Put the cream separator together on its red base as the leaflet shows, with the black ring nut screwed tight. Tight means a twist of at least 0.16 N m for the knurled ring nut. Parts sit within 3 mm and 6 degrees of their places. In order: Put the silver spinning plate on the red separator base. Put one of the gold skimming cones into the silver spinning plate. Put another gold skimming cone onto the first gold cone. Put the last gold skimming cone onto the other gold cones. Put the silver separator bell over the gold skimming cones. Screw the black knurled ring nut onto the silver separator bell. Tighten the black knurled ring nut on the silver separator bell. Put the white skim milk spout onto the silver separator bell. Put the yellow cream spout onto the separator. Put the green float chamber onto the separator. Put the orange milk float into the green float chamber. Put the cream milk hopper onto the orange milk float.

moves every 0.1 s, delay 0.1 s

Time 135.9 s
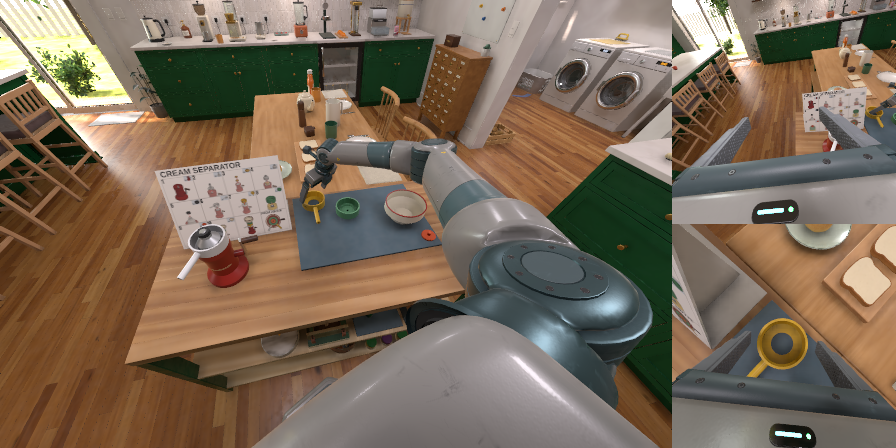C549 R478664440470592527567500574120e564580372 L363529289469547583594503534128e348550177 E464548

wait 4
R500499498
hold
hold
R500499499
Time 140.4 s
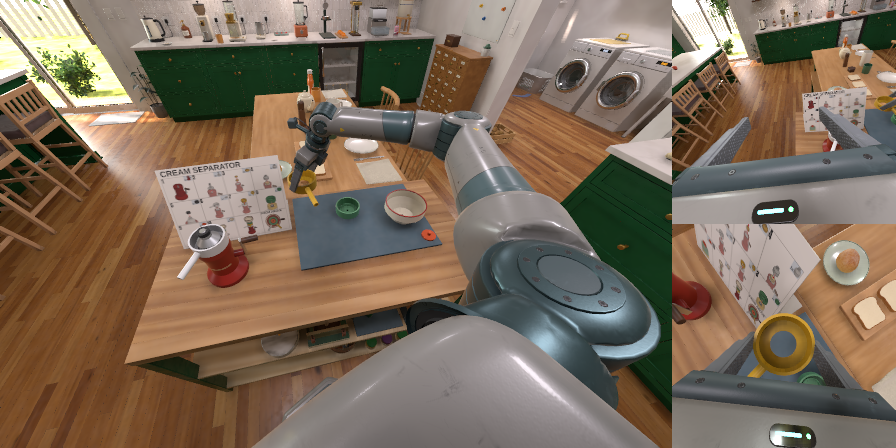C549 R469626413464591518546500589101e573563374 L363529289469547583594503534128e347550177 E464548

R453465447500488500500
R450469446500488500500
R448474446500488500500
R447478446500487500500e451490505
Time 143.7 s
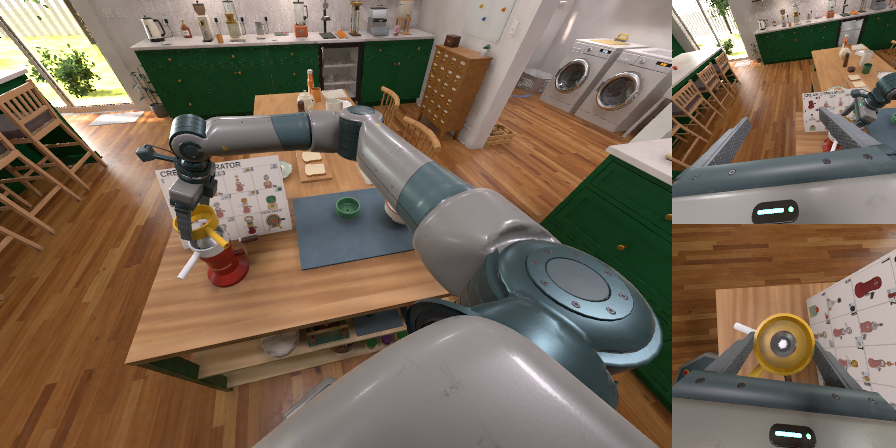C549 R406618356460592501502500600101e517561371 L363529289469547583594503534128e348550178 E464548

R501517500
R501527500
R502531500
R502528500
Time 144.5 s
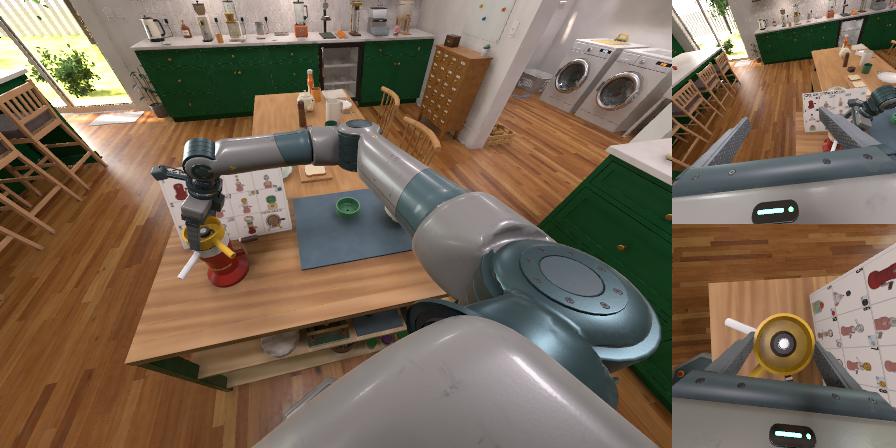C549 R406630356460592501502500600101e517568371 L363529289469547583594503534128e348550178 E464548

hold
hold
R501500500500500500515
hold
hold
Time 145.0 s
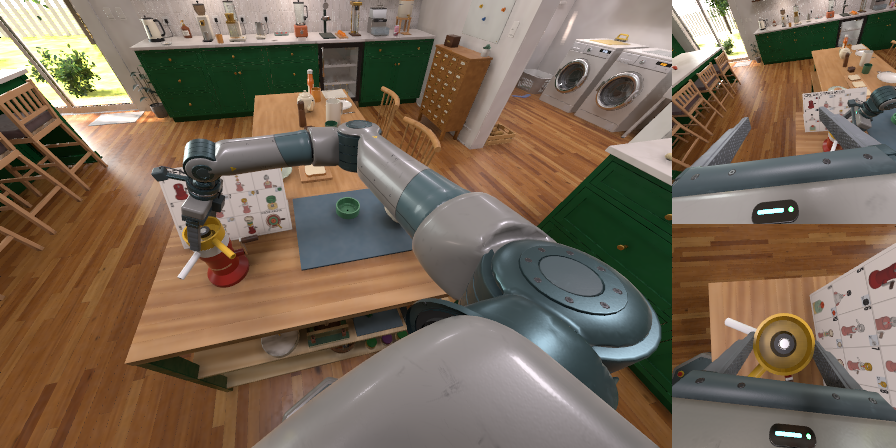C549 R406630356460592501502500600116e517569371 L363529289469547583594503534128e348550178 E464548

hold
R502493500
R502484499
R504472501
R507463503
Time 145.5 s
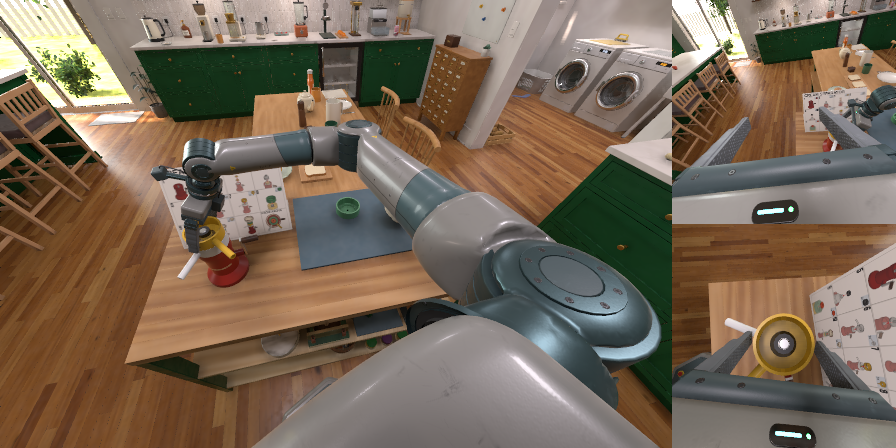C549 R406629356460592501502500600116e517568371 L363529289469547583594503534128e348550178 E464548

R517462511500502500500
R532468520500505500500e529479510
R546477530500509500500
R557486537500513500500
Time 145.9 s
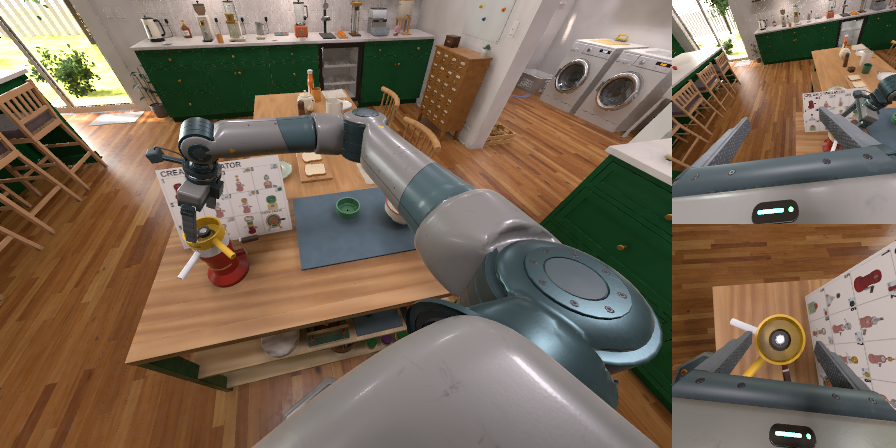C549 R410619358460592502504500600116e521562373 L363529289469547583594503534128e348550178 E464548

R563495541500516499504
R565501542499518499500
R565506542499518499500
R565509542499518499500
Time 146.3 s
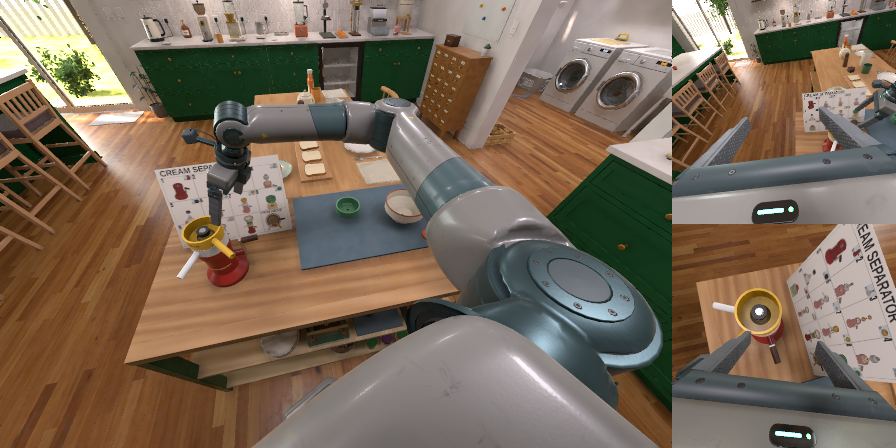C549 R427615370461592508519500598120e538559376 L363529289469547583594503534128e348549178 E464548

R565512542500518499500
R566514542500518499500e557504497
R566517542500518499500e554503495
R565518542500518499500
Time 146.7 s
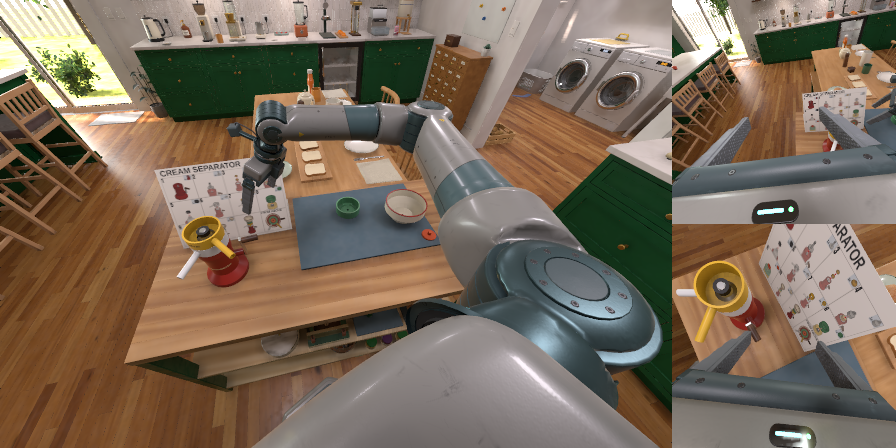C549 R447619383463592515538500593120e557561376 L363529289469547583594503534128e348549178 E464548

R564519541500518499500
R564521541500519499500
R564523540500518499500
R563525540500518499500
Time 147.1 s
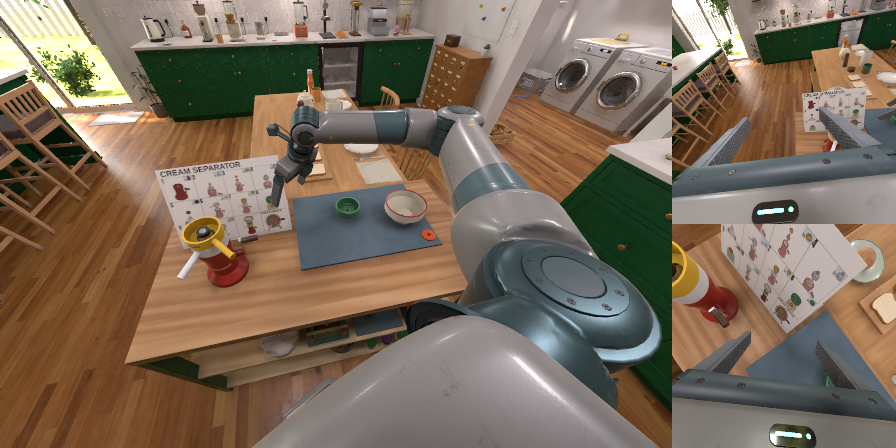C549 R469626398468592522557500582120e577563373 L363529289469547583594503534128e348550177 E464548

R563526539500518499500e537505488
R562528539500519499500
R561530538499519499500
R560533538500518500500
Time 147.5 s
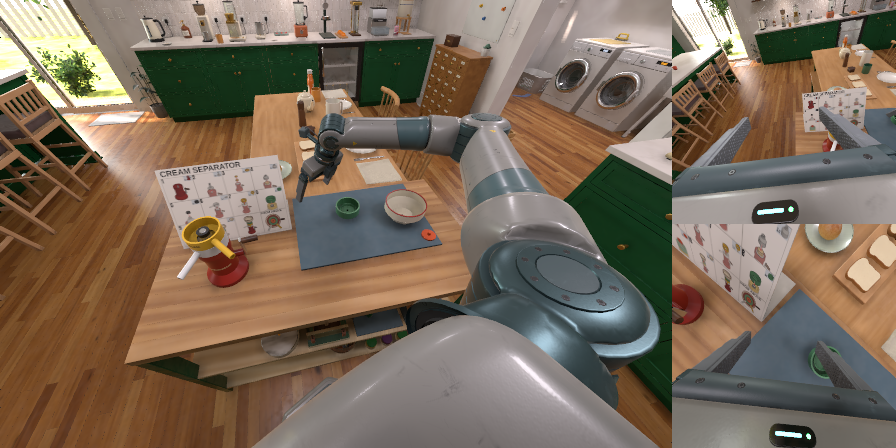C549 R488634410474593527572500570120e588565369 L363529289469547583594503534128e347550177 E464548

R559535537500518500500
R557539535500518500500
R552542532500516499500
R544545527500513499500e508511494
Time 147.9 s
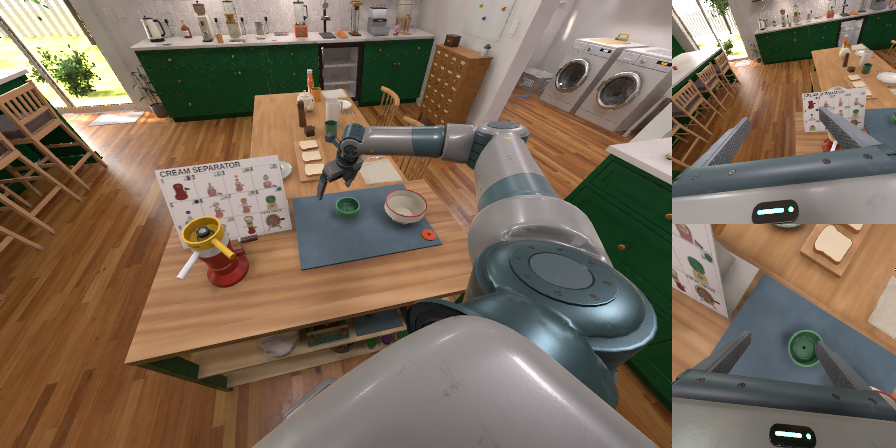C549 R505646422479593531584501554120e596568365 L363529289469547583594503534128e347550178 E464548

R533543520500509499500
R522537512
R512528506
R505519502501501500500
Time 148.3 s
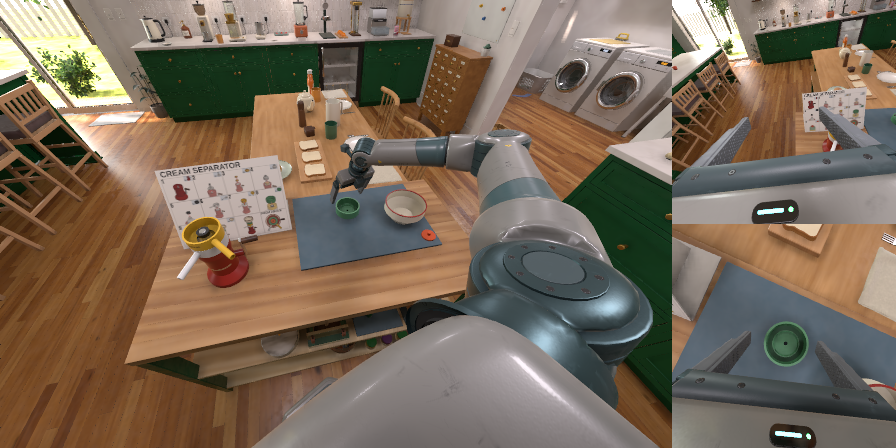C549 R515659428483593532589500546120e597572364 L363529289469547583594503534128e347550177 E464548

R502512500
R500508499
R500505499
R500503499
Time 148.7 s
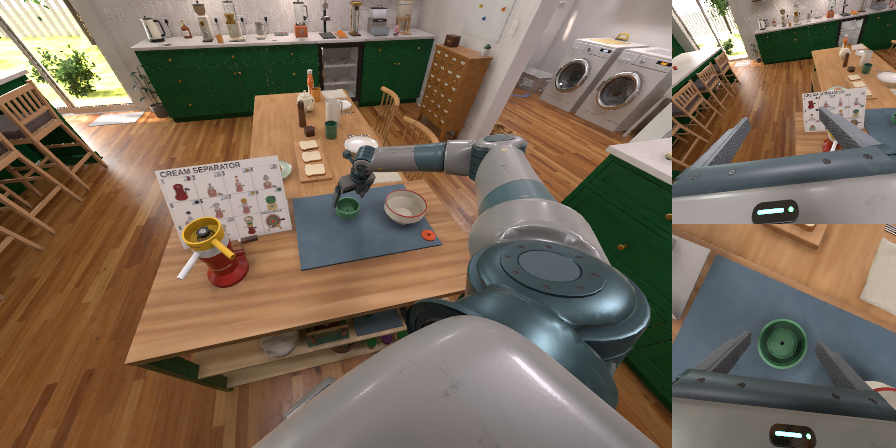C549 R516664428483593533589500546120e596574364 L363529289469547583594503534128e347550177 E464548

hold
hold
hold
hold
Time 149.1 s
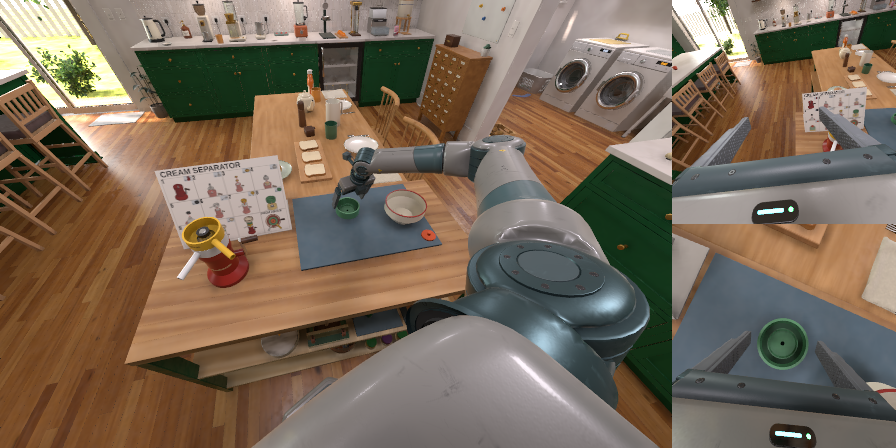C549 R516665428483593533589500546120e596574364 L363529289469547583594503534128e347550177 E464548

hold
hold
R499499499
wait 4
R500506499
R500513499
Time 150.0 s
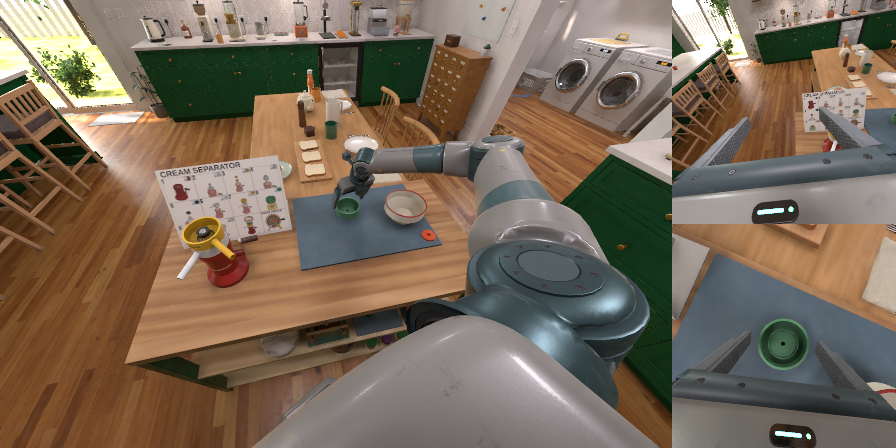C549 R516665428483593533589500546120e596574364 L363529289469547583594503534128e347550177 E464548

R500521499
R501525499
R501522499
R501517499
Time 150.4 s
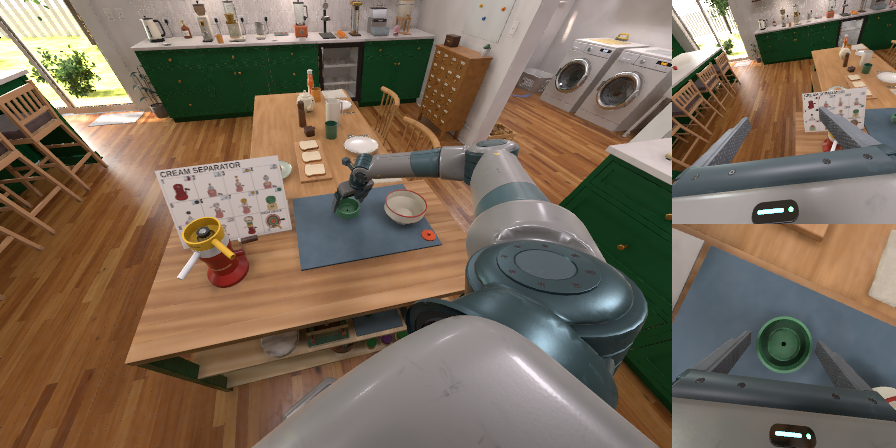C549 R516671428483593533589500546120e594576364 L363529289469547583594503534128e347550177 E464548

R500510499
hold
hold
hold
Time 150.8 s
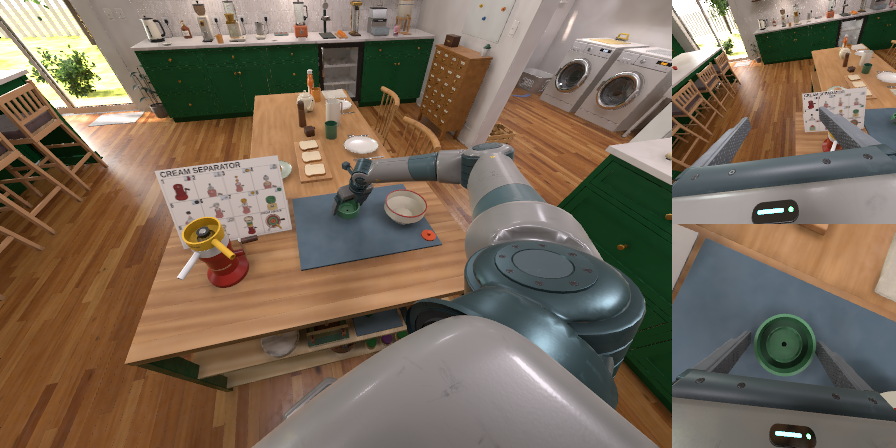C549 R516675428483593533589500546120e593579364 L363529289469547583594503534128e347550177 E464548

R501499499500500500460
R501499499500500500460
R501499499500500500460
R500499499500500500490
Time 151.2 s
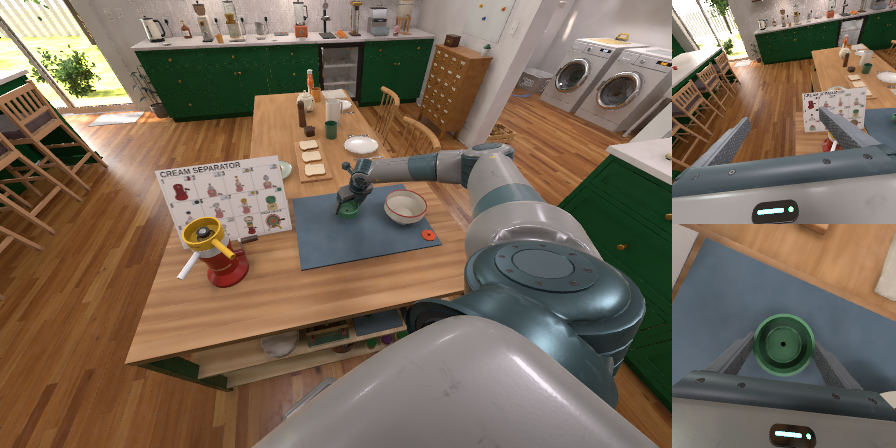C549 R516675428483593533589500546101e593579364 L363529289469547583594503534128e347550177 E464548

R500499499500500500490
R500499499500500500490
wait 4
R500489499
R500477498
R495459496500499500500
R489446492500498500500e506478502
R480439486500496500500e502476504
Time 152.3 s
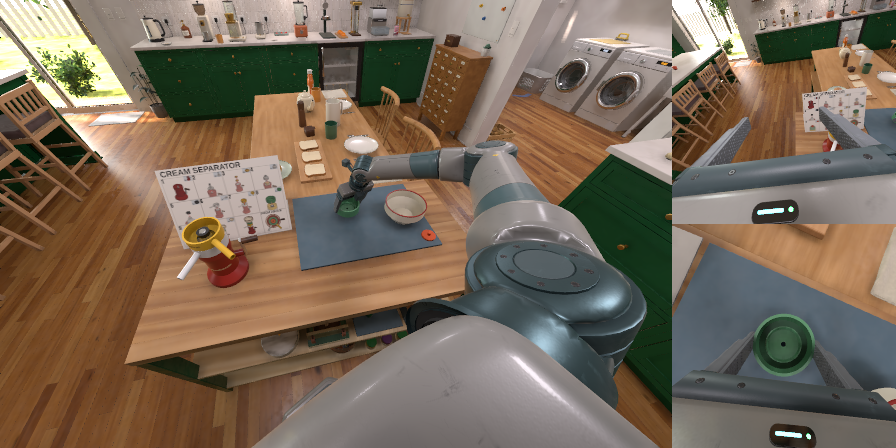C549 R515668428483593533589500546101e595575364 L363529289469547583594503534128e347550177 E464548

R472437480500494500500
R463441475500492500500
R456445471500491500500
R451450467500491500500
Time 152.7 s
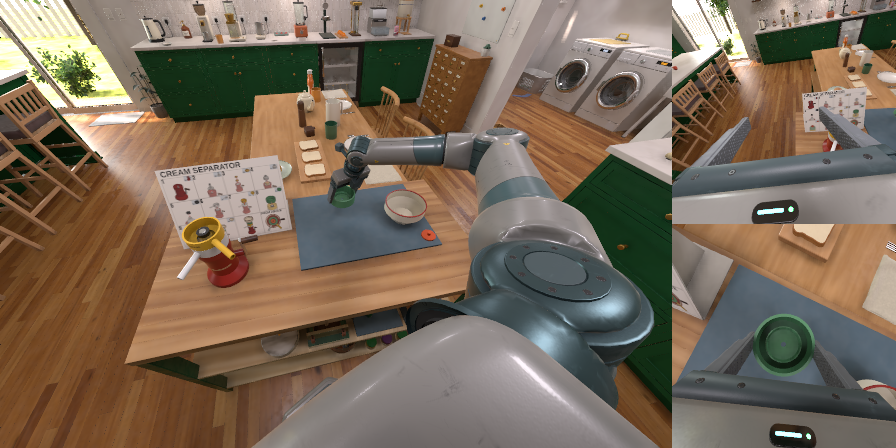C549 R508651423482593532586500550101e595570365 L363529289469547583594503534128e347550177 E464548

R449454465500491500500
R447458463500491500500e468489514
R445461462499491500500e463488515
R443464461499491500500e459489515
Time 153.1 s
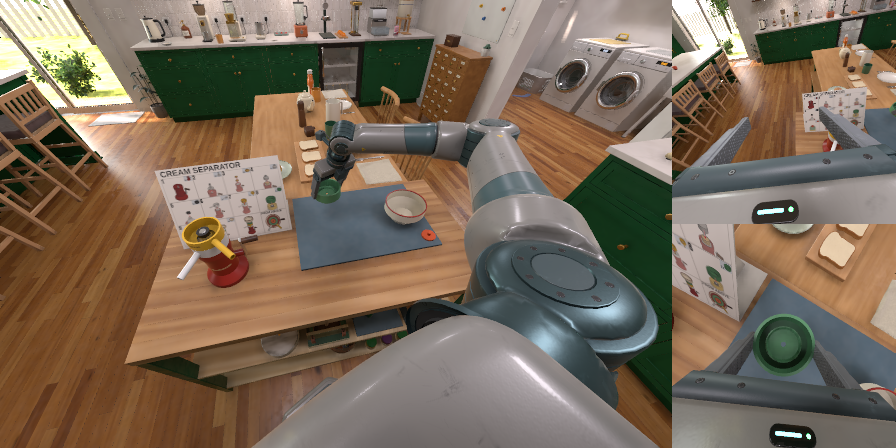C549 R493637413479593530581500558101e588566369 L363529289469547583594503534128e347550177 E464548

R442467461499491500500e456491514
R441469460500491500500e452492513
R441471459500491500500e449492512
R440474459500491500500e445490511
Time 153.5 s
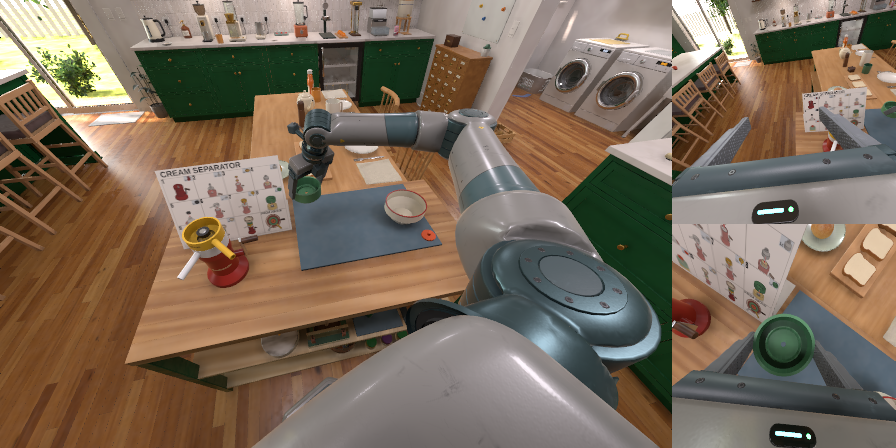C549 R473626400476593527574500567101e572563374 L363530289469547583594503534128e348550177 E464548

R440475459500491500500
R439477459500491501500
R439478458500491501500
R439480457500491501500
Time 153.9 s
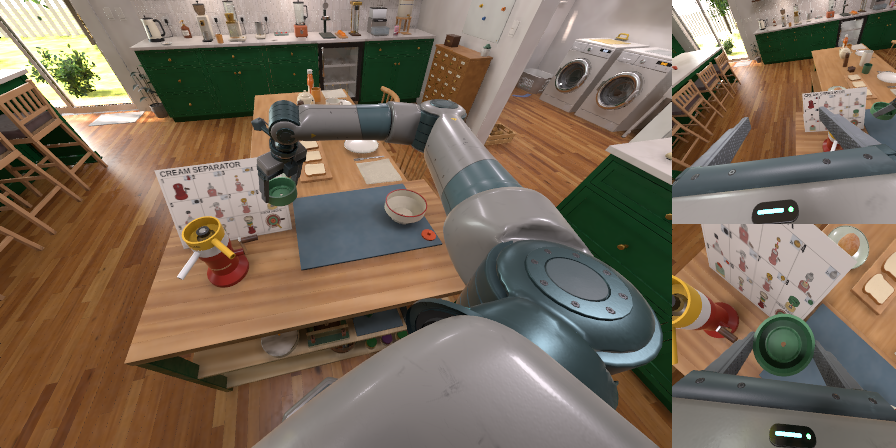C549 R454618388473593525568500574101e555559376 L363529289469547583594503534128e348549178 E464548

R439482457500491501500
R438484458500491500500
R438486457500491500500e434493492
R438489457500491500500e434491489
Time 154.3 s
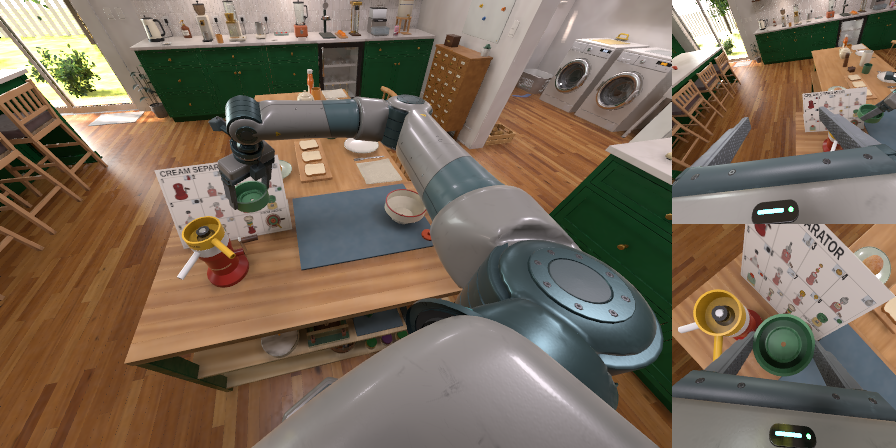C549 R437613377471593522561500579101e540557376 L363529289469547583594503534128e348549178 E464548

R438491457500491501500
R442496459500492501500
R448500464
R460506472500497501500
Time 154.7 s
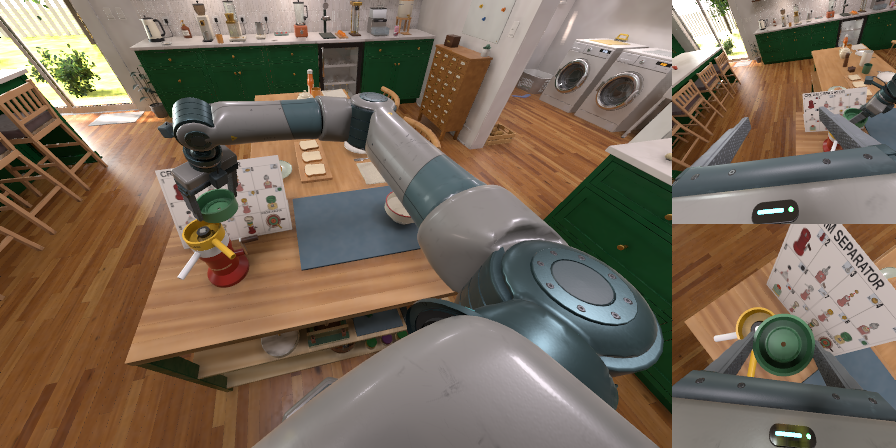C549 R415611362469593519553500585101e516555371 L363529289469547583594503534128e348550178 E464548

R473510481
R485511489
R494510495
R499507498
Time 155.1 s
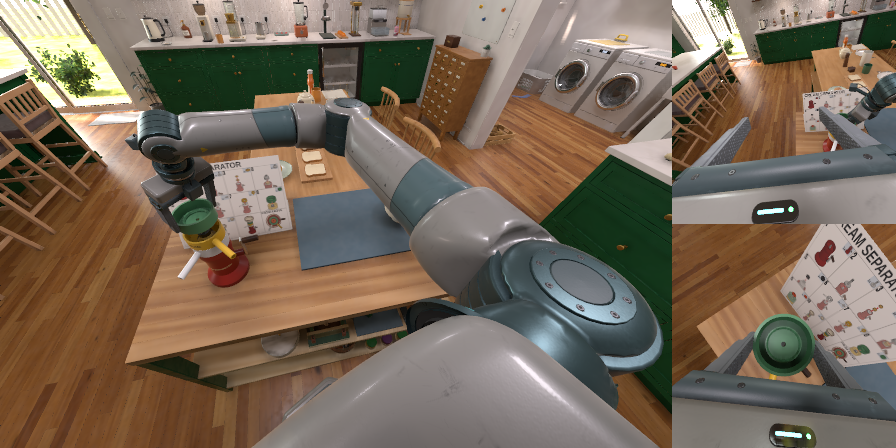C549 R407614356469593518552500586101e509557369 L363529289469547583594503534128e348549178 E464548

R501505499
R501503499
R501502499
hold
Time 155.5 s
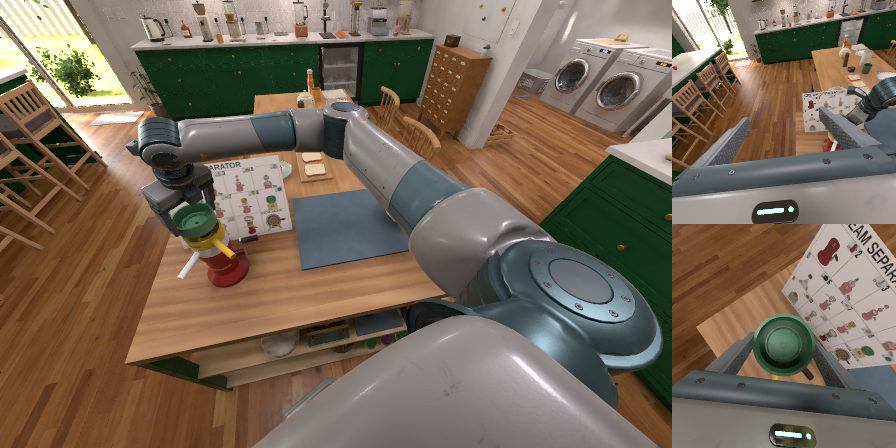C549 R406616356468593518552501586101e509558368 L363529289469547583594503534128e348550178 E464548

R502500500
hold
hold
hold
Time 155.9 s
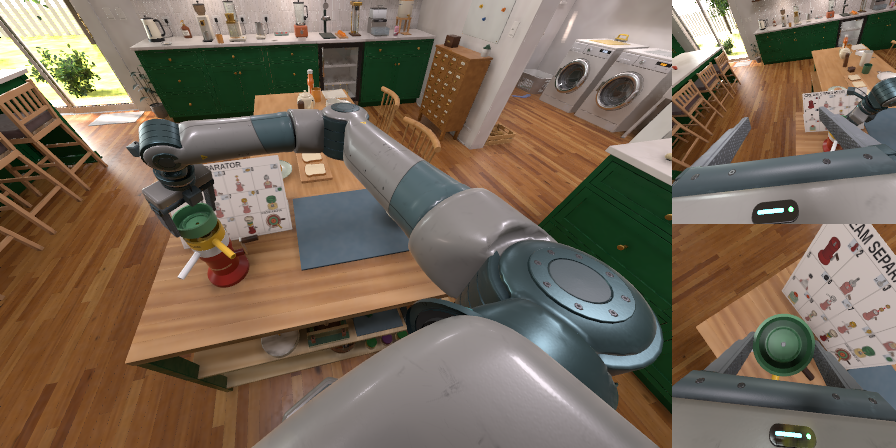C549 R406616356468593518552501586101e509559368 L363529289469547583594503534128e348550178 E464548

hold
R503499500
hold
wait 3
R501506499
